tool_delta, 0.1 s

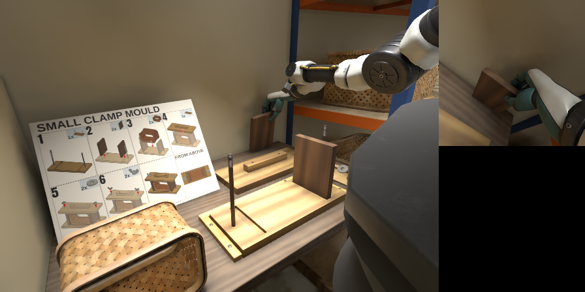R 193 234 900, -19 95 24, -59 -30 74, 12, tips 19 39 124, 23 67 125, 4 65 122, -13 64 121, -28 88 109. Base. Camera 379, -2 36 93, 100 6 0

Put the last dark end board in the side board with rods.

R502500456502501496488t500530485i498486495m500489495r501501500l500500500 B500500500
